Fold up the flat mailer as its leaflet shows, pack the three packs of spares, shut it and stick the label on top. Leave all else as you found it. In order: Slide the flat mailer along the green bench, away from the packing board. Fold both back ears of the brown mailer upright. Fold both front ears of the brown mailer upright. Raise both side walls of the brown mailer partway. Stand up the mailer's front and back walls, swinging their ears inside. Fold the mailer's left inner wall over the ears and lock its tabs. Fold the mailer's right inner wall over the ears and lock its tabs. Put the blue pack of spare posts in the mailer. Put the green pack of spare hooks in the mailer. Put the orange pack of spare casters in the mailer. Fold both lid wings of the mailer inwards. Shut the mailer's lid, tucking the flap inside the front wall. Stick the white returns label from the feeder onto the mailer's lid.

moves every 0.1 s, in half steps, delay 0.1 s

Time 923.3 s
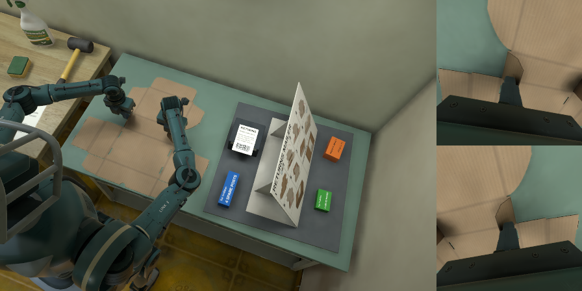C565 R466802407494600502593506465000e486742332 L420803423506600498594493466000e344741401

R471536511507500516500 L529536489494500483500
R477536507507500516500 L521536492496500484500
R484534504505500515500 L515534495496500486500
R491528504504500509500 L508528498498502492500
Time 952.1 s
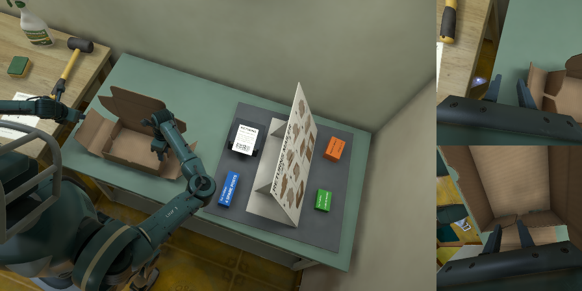C565 R460799380493598480532521592033e499738324 L377791416514590541595500468042e295726384

L554476479500498500522
L556480480
L558484481499500502514
L560494482
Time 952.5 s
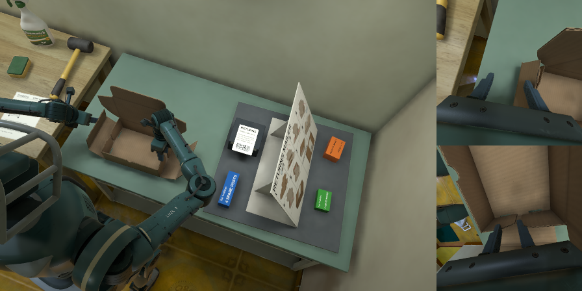C565 R459799380493598480532521592033e499738324 L388786411513590542595500469073e306730392

L558502483
L556514484
L556524484
L550536485
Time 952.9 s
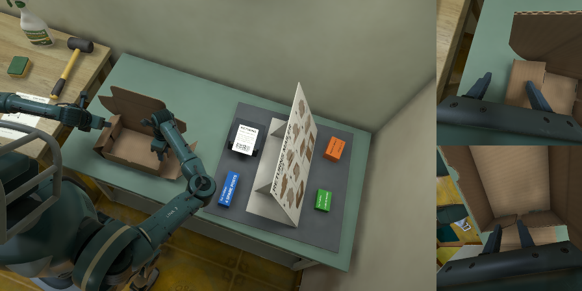C565 R459799380493598480532521592033e499738324 L399788408513590541595500469073e316734396

L542544488
L530552492
L519556495498500499492e520522498
L506552497e506516497
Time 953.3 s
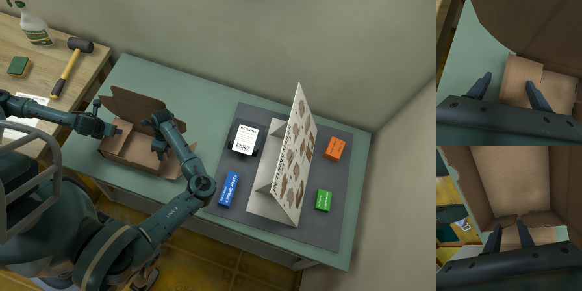C565 R460798380493598480532521592033e499738324 L408798405513590542595500469069e327741398

L498548496500500500483
L494540494
L492526493499502502484
L492524493
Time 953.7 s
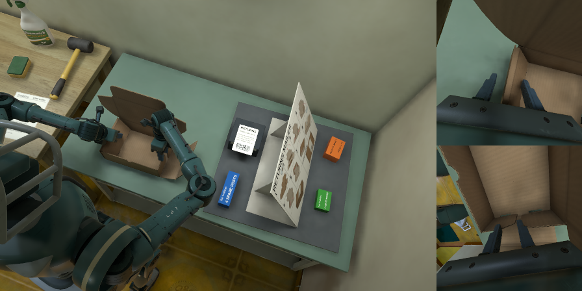C565 R459798380493598480532521592033e499738324 L408806404514590541595499469044e327745397

L493522496499500502490
L497520498
L496524500501500503495
L496522502
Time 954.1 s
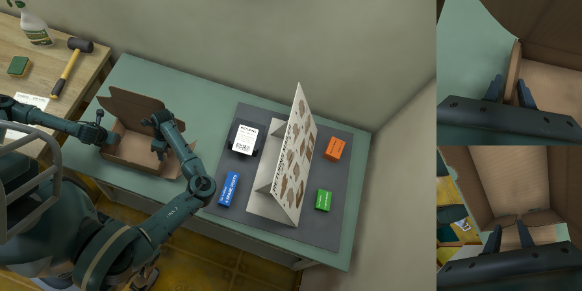C565 R460798380493598480532521592033e499738324 L407810403515590542595499469030e327746396

L495518504499498502471
hold
hold
hold
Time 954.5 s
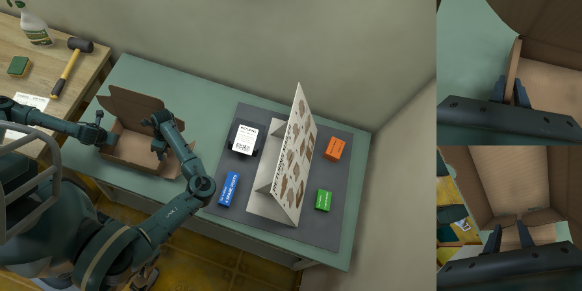C565 R459798380493598480532521592033e499738324 L406810403515590541595498470010e326746396

hold
L503512499499502502500
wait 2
L499514497499500502508
L498516496
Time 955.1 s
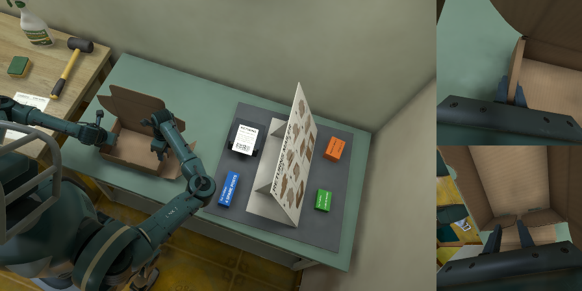C565 R459798380493598480532521592033e499738324 L406810403514590542595500470009e326747396

L496524495
L496532495499498502508
L496538495
L497538498
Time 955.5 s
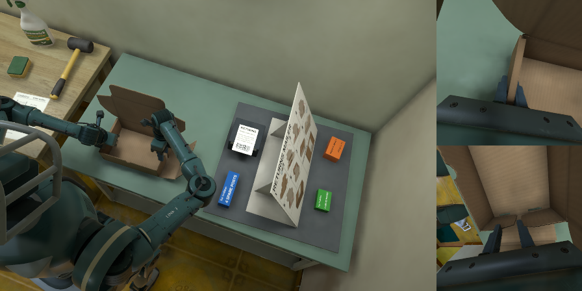C565 R459798380493598480532521592033e499738324 L406812403513590541595500470011e326747396

R501512498 L498532499
L497530501502500501508
L497528501
hold
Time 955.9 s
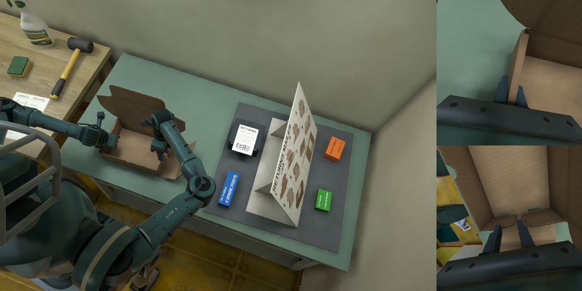C565 R460798380493598480532521592033e499738324 L406813402513591540595500470010e327748395

hold
L497532501
L497536501
L497540501503500499500
